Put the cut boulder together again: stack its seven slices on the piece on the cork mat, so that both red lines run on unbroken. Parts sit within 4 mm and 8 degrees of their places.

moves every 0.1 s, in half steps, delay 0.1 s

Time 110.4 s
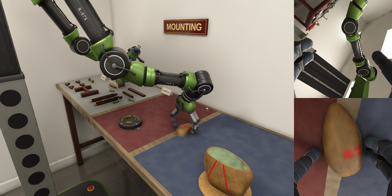C522 R539617442501600500579499438065t500457645i512538646m488539646e470537423 L476550526492500400565424495091t500555645i512446646m488446646e403533535

R496512498t500512500i500488500m500488500
Rt500512500i500488500m500501500
Rt500503500i500498500m500498500
Rt500512499i500493499m500492499
Rt500519496i500486497m500485497
Rt500522495i500484496m500484497
Rt500522495i500483496m500484497
Rm500483497
R496508498
R496502498
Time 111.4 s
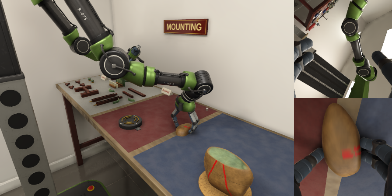C522 R539617442501600500579499438053t500463644i512532646m488534646e470537423 L476550526492500400565424495091t500555645i512446646m488446646e403533535

R496496498
R496486498
R498472497499500498500
R498456497500502496500
R500444493502508492500
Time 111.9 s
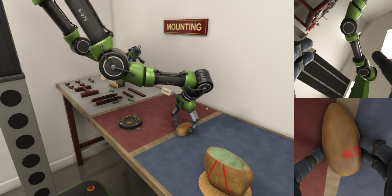C522 R539615442501600499579498438052t500463644i512532646m488534646e468537423 L477550526492500400565424495091t500555645i512446646m488446646e403533535

R502438487502514487500
R507438477502524487500
R511446465501532490500
R516456450501538495500
R518464442503542498500
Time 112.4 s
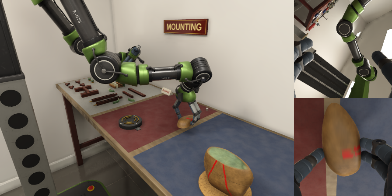C522 R540604437509600499568493427052t500463644i512532646m488534646e461540421 L476550526492500400565424495091t500555645i512446646m488446646e403533535

R520468436503546501500
R521468435504546502500
R520466434504548502500
R520466434505546504500
R522464433505548504500
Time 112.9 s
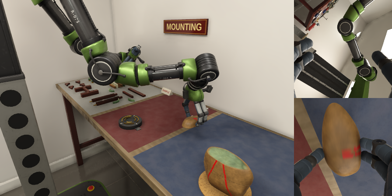C522 R545597424507600499540496408052t500463644i512532646m488534646e462540417 L476550526492500400565424495091t500555645i512446646m488446646e403533535

R524460432503546505500
R524458432502546503500
R526454431502546503500
R529452428503548501500
R532450426503548501500
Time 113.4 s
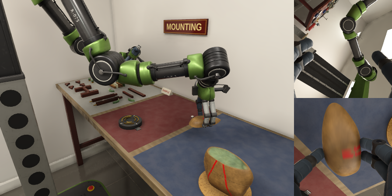C522 R551589409504600500507500400052t500463644i512532646m488534646e465538411 L476550526492500400565424495091t500555645i512446646m488446646e403533535

R536452424500548500500
R536456424500548500500
R536460422498548501500
R538464420499546503500
R537468419499546503500
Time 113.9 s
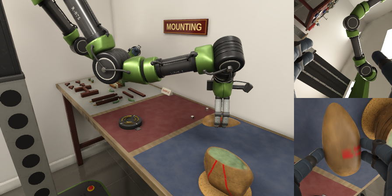C522 R559580392503600499471500404052t500463644i512532646m488534646e470535405 L476550526492500400565424495091t500555645i512446646m488446646e403533535

R534472418499546503500
R532476417498546501500
R531478420498544501500
R524488432498538501500
R517500447498530501500
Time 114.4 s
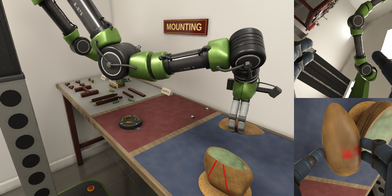C522 R567576375500600499441499419052t500463644i512532646m488534646e477530398 L476550526492500400565424495091t500555645i512446646m488446646e403533535

R508508467498520501500
R502506485
R499500494
hold
hold
hold
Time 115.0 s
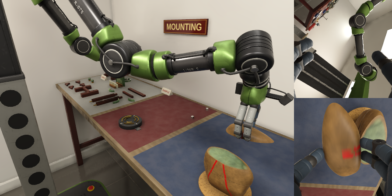C522 R569577369499600498432498426052t500463644i512532646m488534646e479528395 L476550526492500400565424495091t500555645i512446646m488446646e403533535

R481500493502504499500
R465504484502508499500
R442512474500514500500
R430518470500520500500
R431524472498524501500
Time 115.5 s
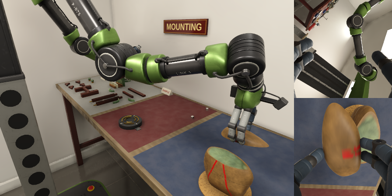C522 R563579366499600499429499430052t500463644i512532646m488534646e476530395 L476550526492500400565424495091t500555645i512446646m488446646e403533535

R442528474500526500500
R459528483498524501500
R472528489500522500500
R482528494
R489528497500508500500
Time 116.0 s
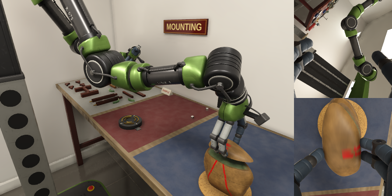C522 R553585362499600499417498444052t500463644i512532646m488534646e466536397 L476550526492500400565424495091t500555645i512446646m488446646e403533535

R492524498
R495518499
R497508499
hold
hold
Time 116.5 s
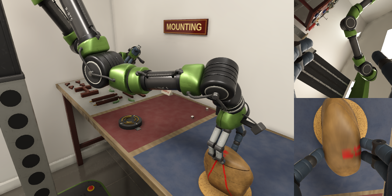C522 R552590361499600499416498445052t500463644i512532646m488534646e465536398 L476550526492500400565424495091t500555645i512446646m488446646e403533535

hold
R497498502t500516497i500488498m500487497
Rt500505499i500496499m500496499
R496498500t500499500i500501500m500501500
Rt500498500i500502500m500502500
Rt500497500i500503500m500503500
Rt500496500i500504500m500504500
